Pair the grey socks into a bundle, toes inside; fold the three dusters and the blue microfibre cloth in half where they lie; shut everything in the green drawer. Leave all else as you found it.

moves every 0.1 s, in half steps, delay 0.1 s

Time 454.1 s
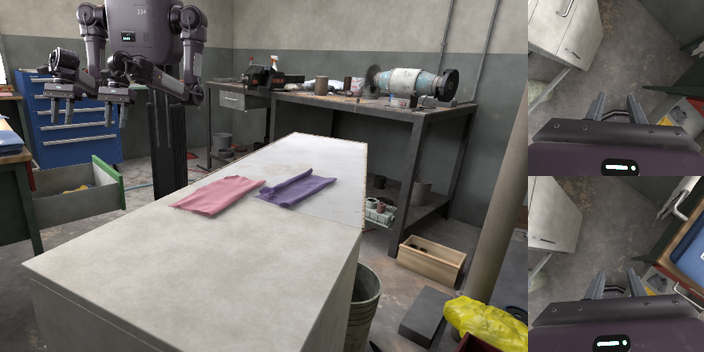C521 R332565529496594467401500512040e317545630 L381566523496594467401500512040e423546615

B534516583
B534516584
B534515584
B534515584
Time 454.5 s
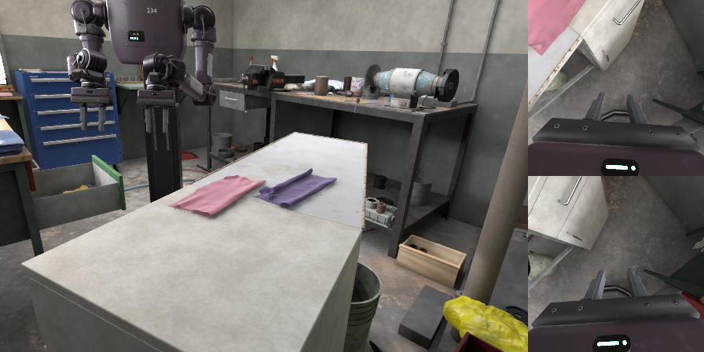C521 R371565507504594467401500486040e331546601 L419566514504594467401500486040e437546614

B534515583
B533515582
B533515581
B533515580
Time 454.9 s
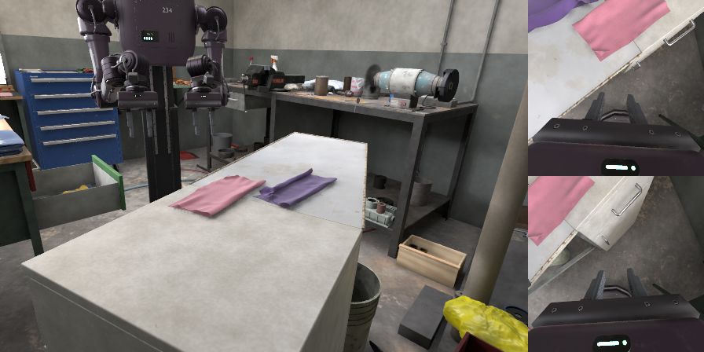C521 R419565496513594470409500459040e357546572 L463566516514594469409500459040e454546617

B532514578
B530513574
B529513572
B528512569
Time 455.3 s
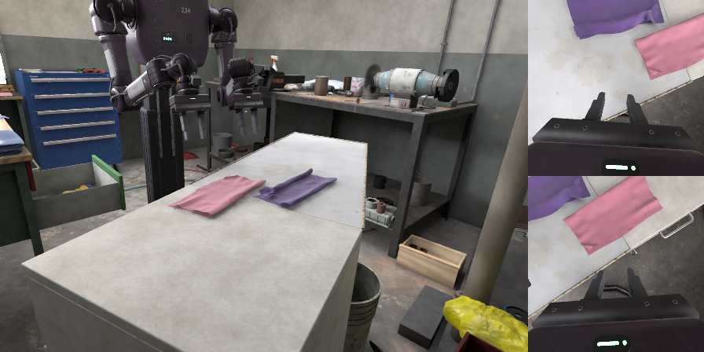C521 R454565496519594473419500441040e375546559 L494566525520594473419500441040e462546621

B527512565
B525511561
B523510557
B521509553
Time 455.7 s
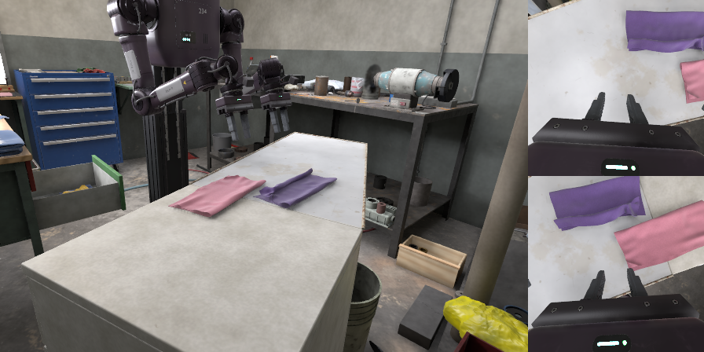C521 R488565503524594478433500426040e398546549 L521566540525594477433500426040e471546627

B520508548
B518507542
B516506538
B513505532
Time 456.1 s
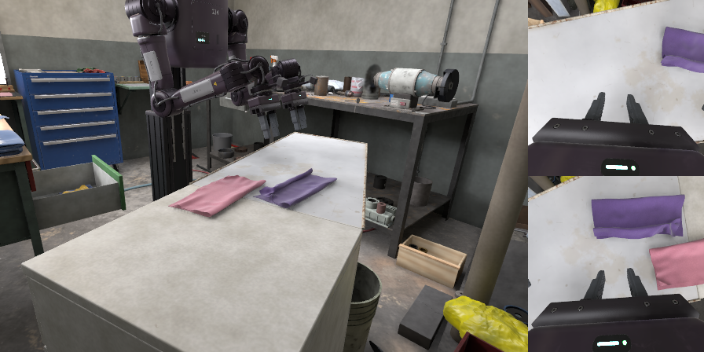C521 R511565512527594481444500417040e416546545 L538566553528594481444500417040e477546633

B511504527
B509503521
B506503515
B503502509
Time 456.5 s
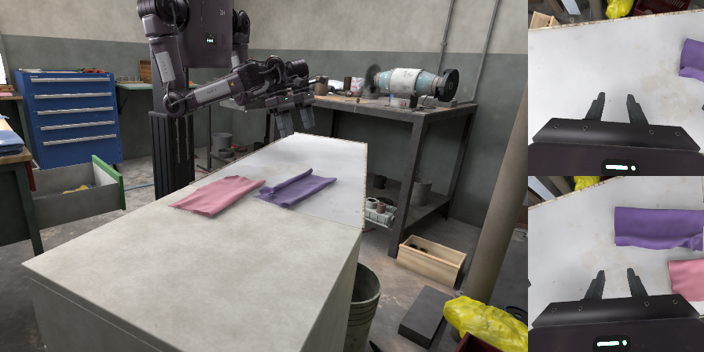C521 R522565519528594483450500413040e426546544 L547566561529594483450500413040e479546637

B501500504
B501495501
B500487499
B500478499
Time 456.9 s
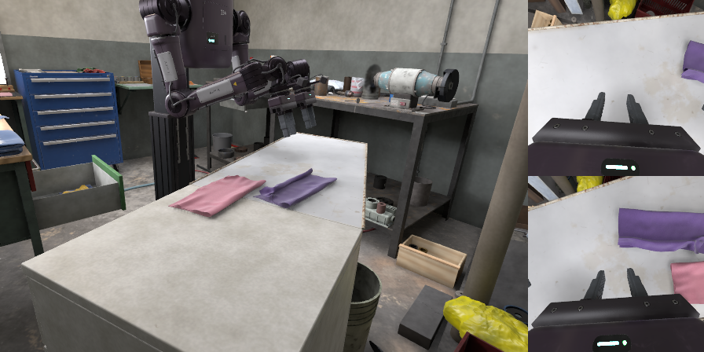C521 R523565519529594483451499413040e428546543 L547566562529594483451499413040e480546637

B500470500
B500462500
B500454500
B500448500
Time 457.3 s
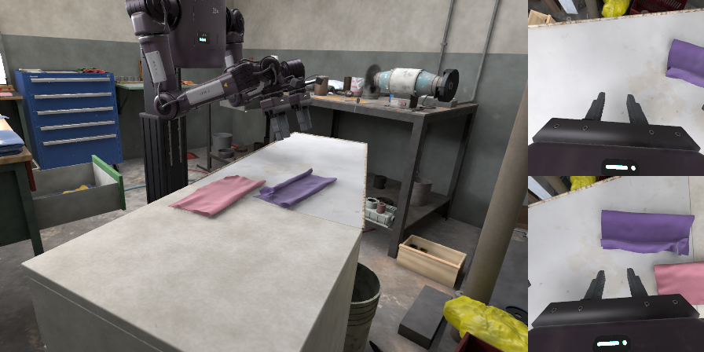C521 R516565506529594484451500413040e422546532 L540566549529594483451500413040e474546626

B500444500
B500440500
B500437500
B500435500
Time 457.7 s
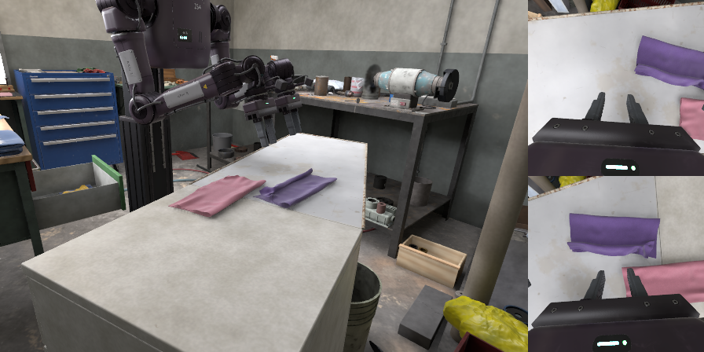C521 R502565481529594484451500413040e407546504 L526566523529594483451500413040e458546598

B500436500
B500437500
B500439500
B500442500
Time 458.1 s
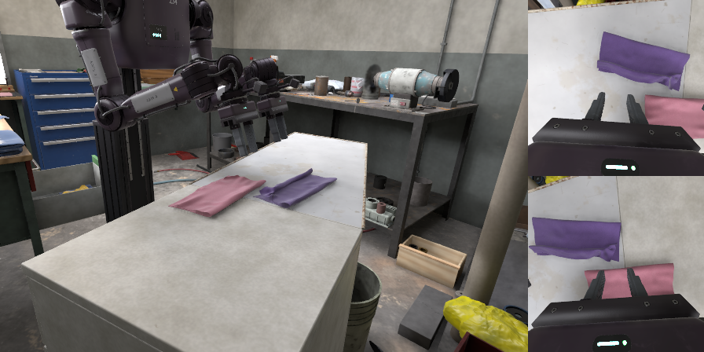C521 R490565458529594484451500413040e396546486 L514566501529594483451500413040e448546580

B500447499
B500453499
B500461500
B500468501
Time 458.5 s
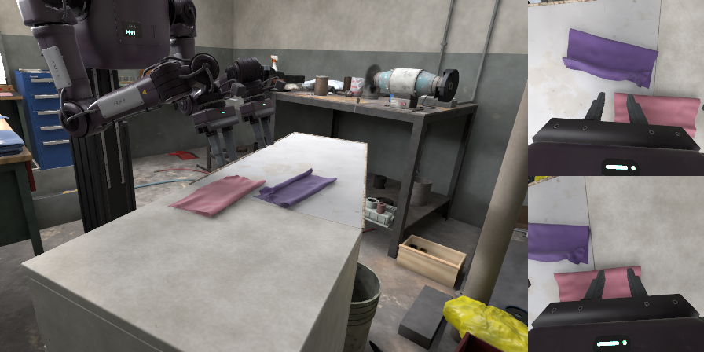C521 R479565438529594484451500413040e385546465 L502566481529594484451500413040e436546559

B500476500
B500485500
B500494500
hold
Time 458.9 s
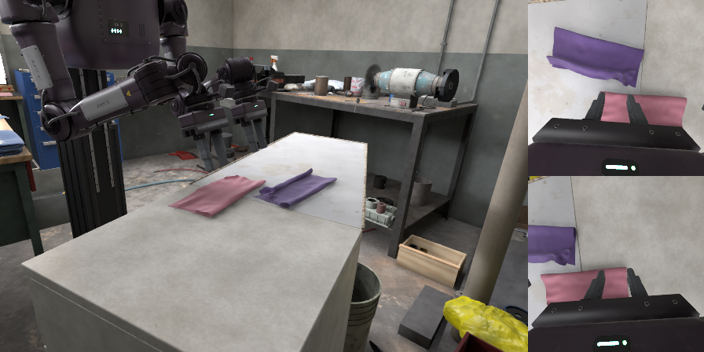C521 R474565430529594484451500413040e379545455 L498566473530594484451500413040e431546549

hold
R498518506502500505500 L498516506502500505500
R495536507505500509500 L495534507505500509500
R495540507505500509500 L494542509505500509500
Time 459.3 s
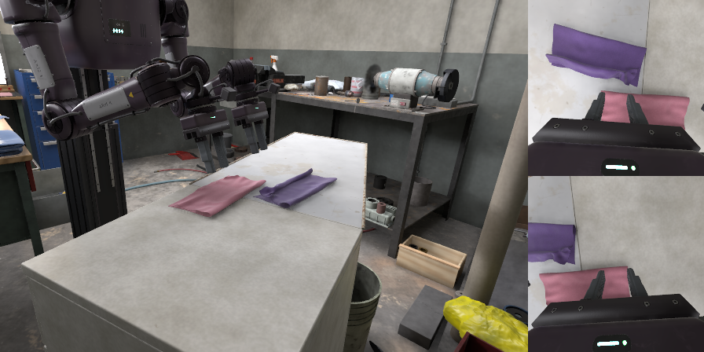C521 R474569432525596486451500413040e380545455 L498570475526595485451500413040e430546548

R495538507505500509500 L496540509505500510500
R497538507505500509500 L498536510505500510500
R497536507505500509500 L497534507505500509500
R497532507505500510500 L498534506507500509500
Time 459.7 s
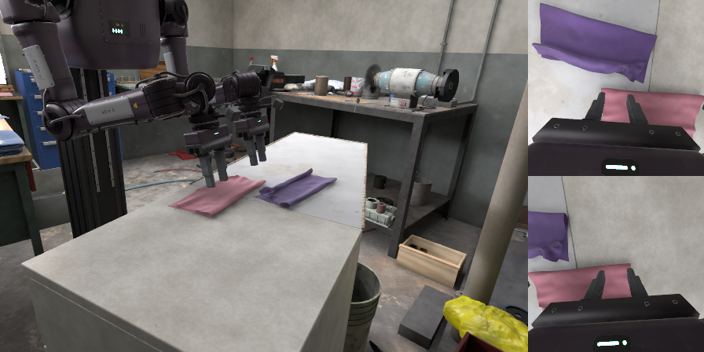C521 R474577433520597489451500413040e380545455 L498577476520597489451500413040e429546547

R498532506505500510500 L499532504506500511500
R497530503505500509500 L499530504505500510500
R497530501505500509500 L497530503505500510500
R497528501505500509500 L497528503505500509500
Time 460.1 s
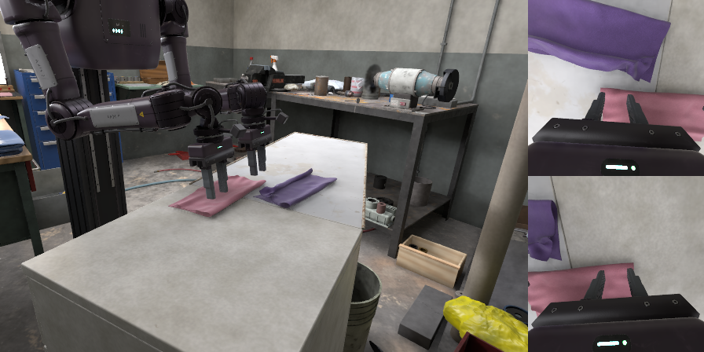C521 R474585434512599493451500413040e382545455 L498585477512599493451500413040e430545545

R497526501505500510500 L499526502505500509500
R497524501505500510500 L500524500505500509500
R500522500505500509500 L497522501505500509500
R500518500504500506500 L497516501503500508500
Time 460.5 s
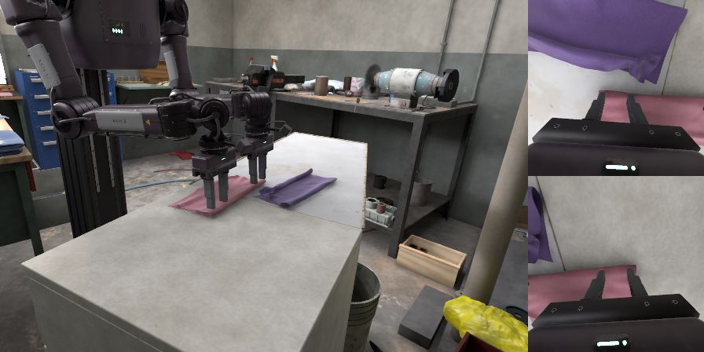C521 R474591434504600497451500413040e385544454 L498591477505600497451500413040e432545542

R497514501502500505500 L497512501
R497510503 L497510501503500503500
R497506501501500503500 L497508501503500503500
L500504500501500503500
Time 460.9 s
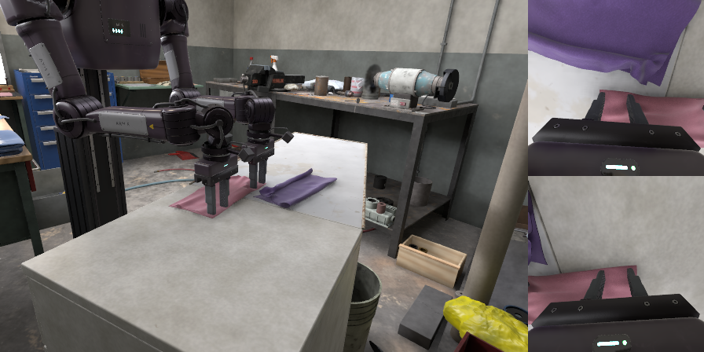C521 R474594434501600499451500413040e387543454 L498594477501600500451500413040e433544540

R498500499502500501500
hold
R499500502 L497500501
R499500502500500500497 L497500501500500500497
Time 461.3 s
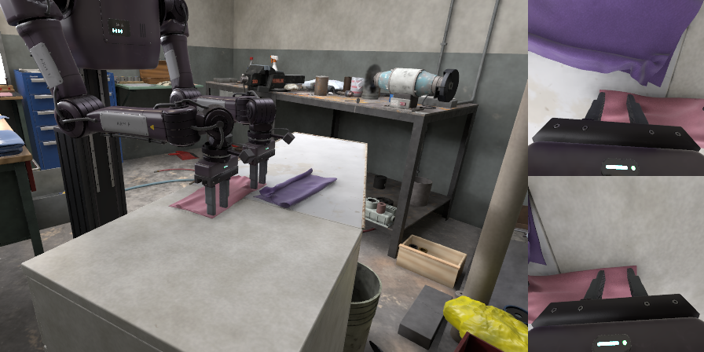C521 R474594434500600500451500413040e388543454 L498594477500600500451500413040e434544539

hold
R499500504 L496502499
R500500504
R500500504500500500497 L496500499498500499497
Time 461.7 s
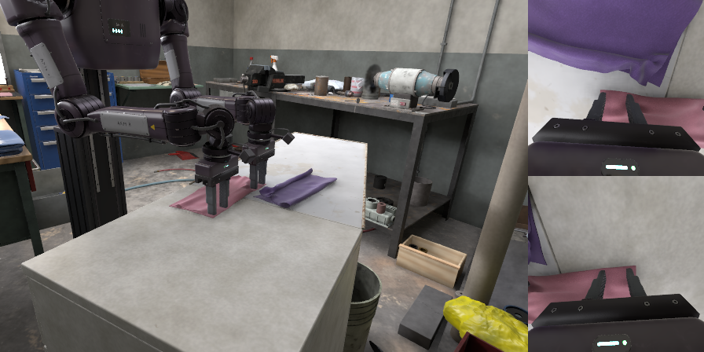C521 R474594434500600500451500413037e388543454 L498594477500600500451500413037e434544539

R500500504 L497500497
R500500504500500500497 L497502497500500500497
L497502497
R499500502500500500497 L496500499500500500497
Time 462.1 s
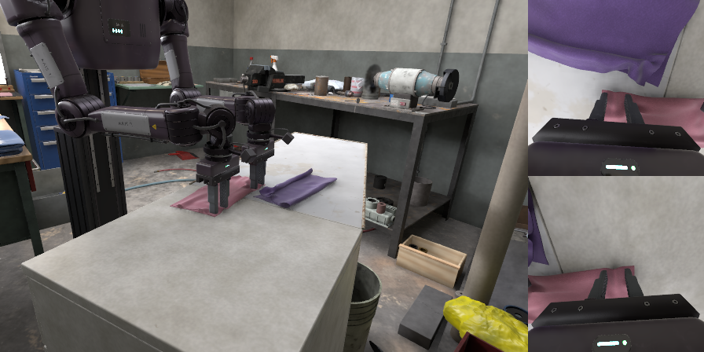C521 R474594435500600500451500413031e389543454 L498594476500600500451500413031e434544539

R500500504 L494500498
R500500504500500500497 L494502498499500502497
R500500504 L495502496
R499500504501500498497 L497500497500500500497
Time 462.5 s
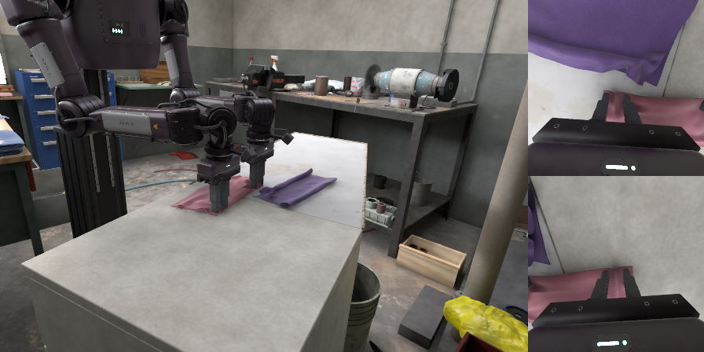C521 R475594435500600500451499413025e389543454 L497594476500600500451500413025e434544539

R501500503 L497500497
R501500503500500500497 L496502499498500499497
R500500504 L496502499
R499500504500500500497 L496500499500500500497
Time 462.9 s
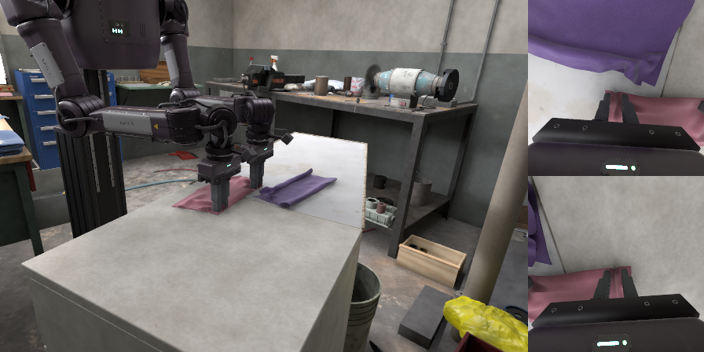C521 R475594436500600500451500413019e389543454 L497594475500600500451500413020e434544539

R500500504 L495502496
R500500504500500500497 L495502496500500500497
R500500504
R499500502500500500497 L496502499500500500497
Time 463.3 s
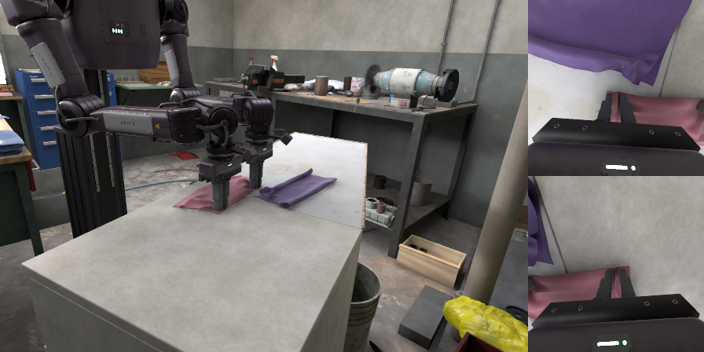C521 R475594437500600500451500413014e389543454 L496594474500600500451500413014e434543539

R499500502
R499500502501500498497 L498500499500500500497
hold
R498500499500500500497 L497502501499500502497
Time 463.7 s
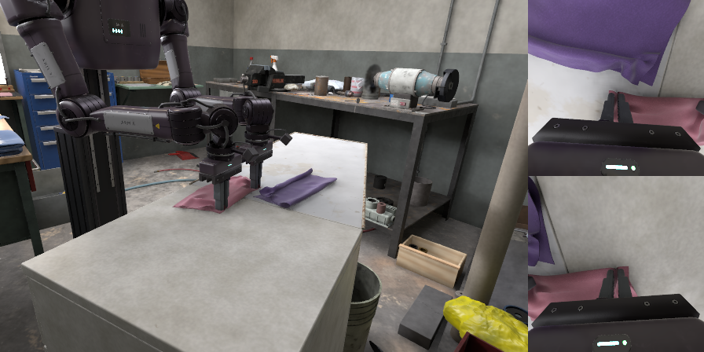C521 R476594437500600500451500413007e389543454 L496594474500600500451500413007e434543539

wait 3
R497500501500500500497 L497500501
hold
R499498502 L499498502499500497500
R498492499498500495500 L499494502496500494500
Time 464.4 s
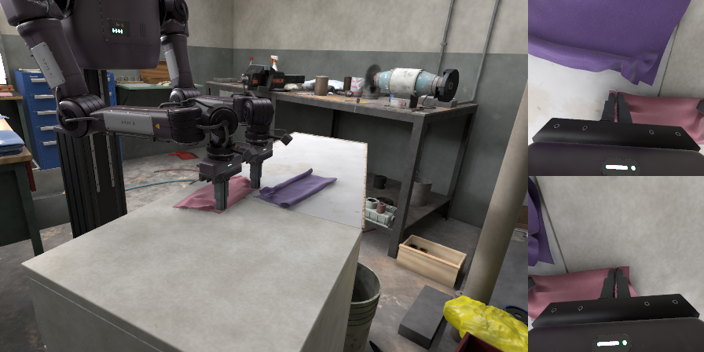C521 R476594437500600500451500413004e389543454 L496594474500600500451500413005e434543538

R497486501495500490500 L497486501495500491500
R497476503494500487500 L497476501494500489500
R499468502494500487500 L497468501494500487500
R497462501494500489500 L497462501494500487500
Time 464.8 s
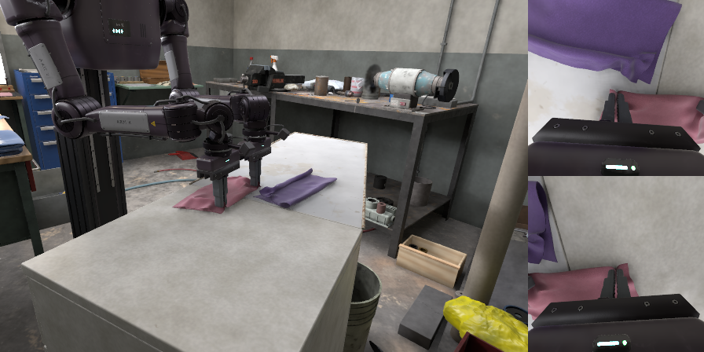C521 R476591437506600497451500413004e386544454 L496591474505600496451499413005e432545541

R498458499494500489500 L498458499494500489500
R497458501494500489500 L497458501494500489500
R499460502494500489500 L499458502494500489500
R499460502494500489500 L499458502494500489500
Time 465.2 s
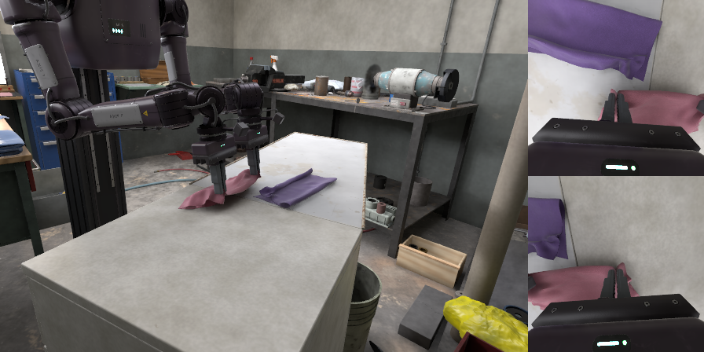C521 R475583437515599492451500413004e382545454 L496583474515599491451500413005e430546545

R498458499494500487500 L498460499494500487500
R498456499494500487500 L500458500494498487500
R500456500494500489500 L500454500494500489500
R500454500494500489500 L500454500494500489500
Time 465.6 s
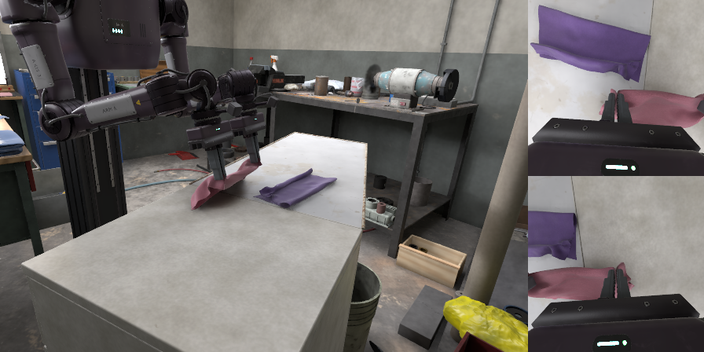C521 R475573437524596487452500413004e379546454 L496574474524596487452500412005e430546549

R500452500492500486500e500500496 L500454500494500487500
R500454500492500486500e500500494 L500454500494500487500
R500456500494500489500e499500491 L500454500494500487500
R500458500494500489500 L500458500492500486500
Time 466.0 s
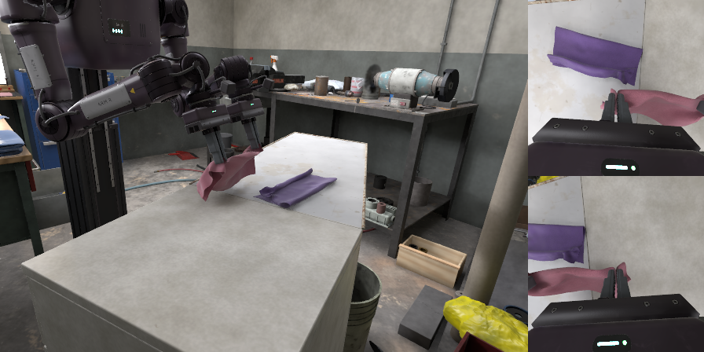C521 R476563437533593481452500413004e377546452 L496563474532593482451500413005e431546552

R502460501494500487500 L503460499494500489500
R503464497495500490500 L505464498495500491500
R506466496497500492500 L506466496497500492500
R511468494496500494500 L510468495497500492500
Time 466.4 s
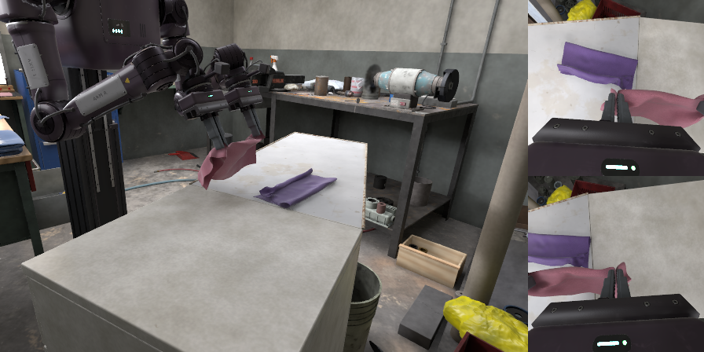C521 R476555437540589477452500412004e377546450 L497555473540589478452500413005e433546554

R516468493496500494500 L514468492496500494500
R518470492497500492500 L516470491496500494500
R519472490497500492500 L519472490497500492500
R520474488496500494500 L521474489497500492500
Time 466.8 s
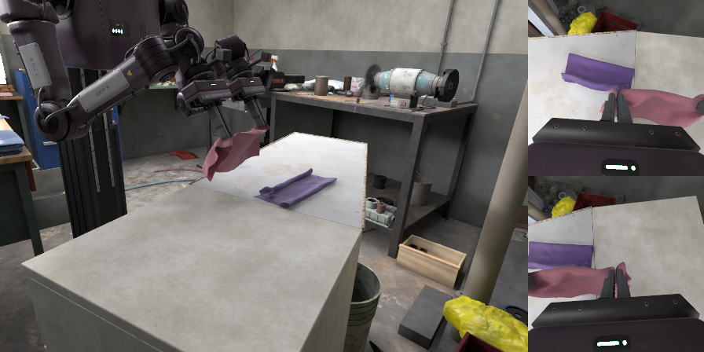C521 R480548435545586475452500413004e380545448 L500548472544586475452499413005e437545553

R520476488498500495500 L521476489498500495500
R512486492500500496500 L512486492499500497500
R503494499 L503494497499500497500
L497498501
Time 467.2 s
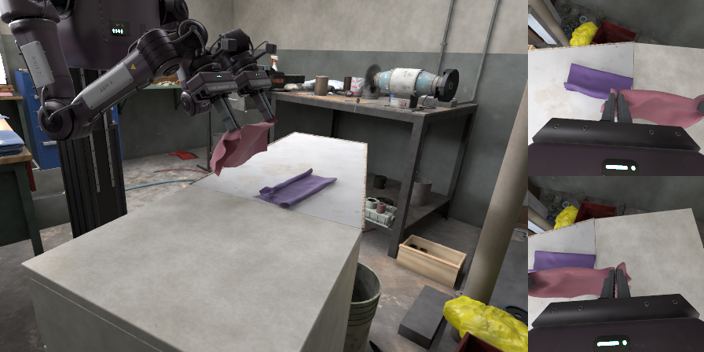C521 R484544432548584474452500413004e384544446 L505544469547584474452500412005e440544550

R497498501
hold
hold
R500500500
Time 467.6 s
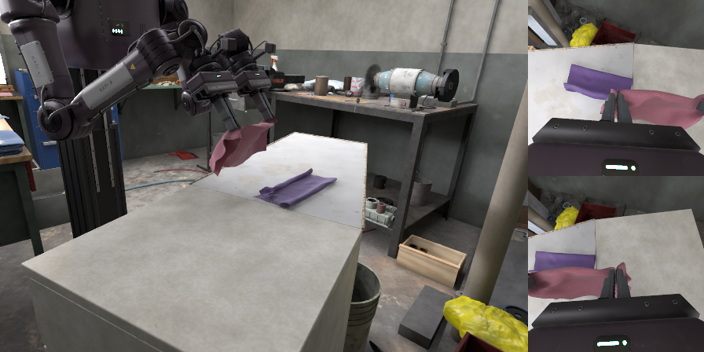C521 R484543432548584473452500413004e384544446 L505543469548583473452500413005e441544551

R500500500
hold
hold
hold
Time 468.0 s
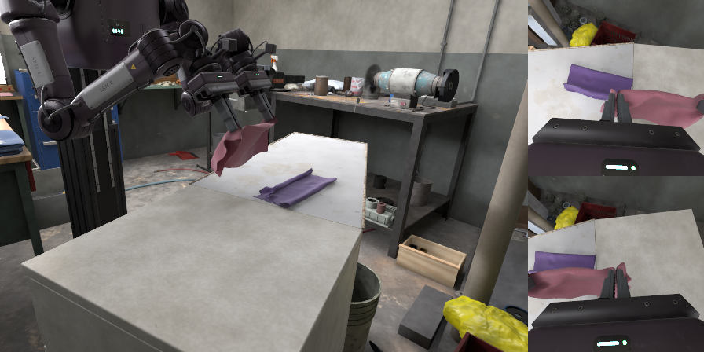C521 R485544432548584473452500413004e384544445 L505544469548584473452500413005e441544551

B500503500
B500510500
B500520500
R502498507 B500528500
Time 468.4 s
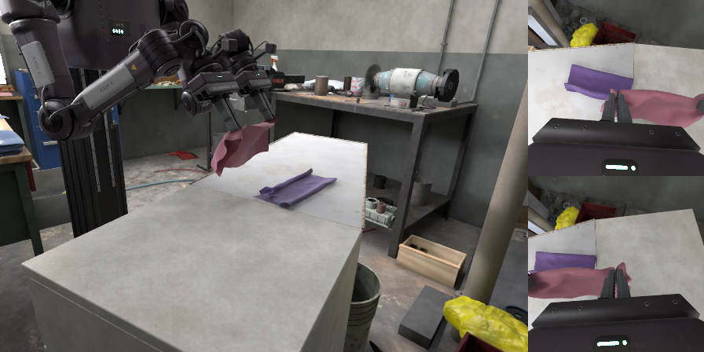C521 R485544433548584474452500413004e384544447 L505544470548584473452500413005e441544553

B500536500
B500543500
L499500502 B500549500
B500553500
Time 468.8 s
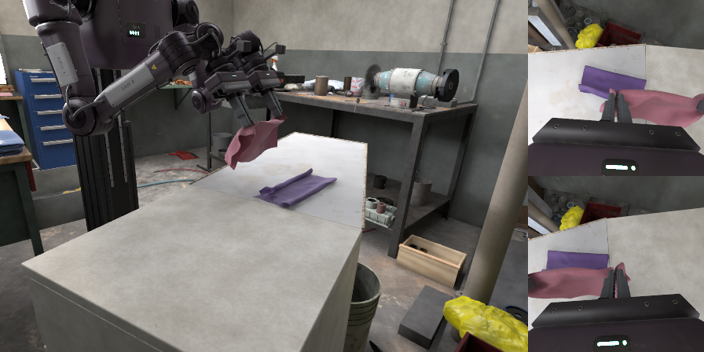C521 R493544447548584474452500413004e392544460 L513544484548584473452500413005e449544566

B500558499
B500561499
B500563500
B501564500
